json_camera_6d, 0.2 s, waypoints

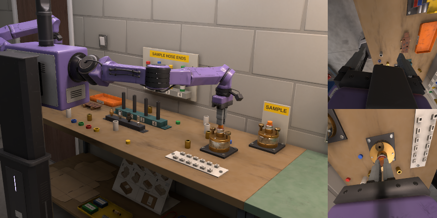R 253 56 1531, -2 95 30, -65 21 -73, 12. L -640 -290 2020, -3 95 30, 86 -13 49, 94. Base. Camera 646, 2 -95 -30
{"right": {"position": [0.253, 0.056, 1.531], "rotation": [0.757, 0.211, -0.618, -0.653, 0.213, -0.727], "gripper": 0.012}, "left": {"position": [-0.640, -0.290, 2.020], "rotation": [-0.507, -0.268, 0.819, 0.862, -0.128, 0.491], "gripper": 0.094}, "base": [0.000, 0.000, 0.000]}

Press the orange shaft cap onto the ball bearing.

{"right": {"position": [0.253, 0.063, 1.533], "rotation": [0.758, 0.195, -0.622, -0.652, 0.206, -0.730], "gripper": 0.012}, "left": {"position": [-0.640, -0.290, 2.020], "rotation": [-0.507, -0.268, 0.819, 0.862, -0.128, 0.491], "gripper": 0.094}, "base": [0.000, 0.000, 0.000]}
